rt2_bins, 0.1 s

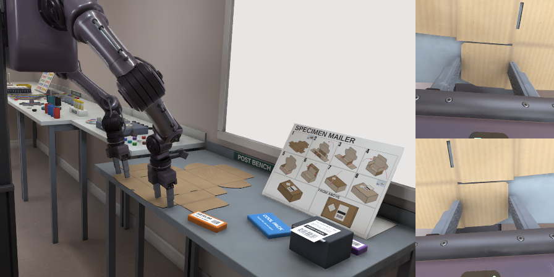R 378 -212 17, 18 8 -98, 2 -100 -8, 71. L 378 108 18, 17 -10 -98, 0 -100 10, 71. Base. Camera -267 -1240 505, 61 76 -22, 79 -61 6

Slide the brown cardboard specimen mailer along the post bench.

0 115 130 128 129 128 130 93 114 130 128 128 128 129 93 128 128 128
